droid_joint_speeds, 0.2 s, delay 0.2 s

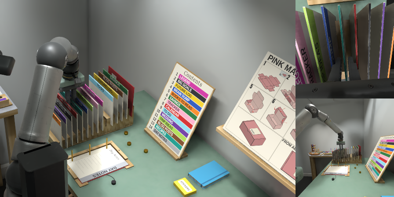R joints 51 33 14 90 -10 58 -34, 464 -364 160, 0 0 -100, -1 100 0, 13. Torso joints 493. Camera -1069 356 1282, 68 -49 -54, -56 -83 6

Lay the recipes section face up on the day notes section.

[0.03, 0.01, 0.02, -0.01, 0.04, 0.01, -0.03, 1.00, 0.000]
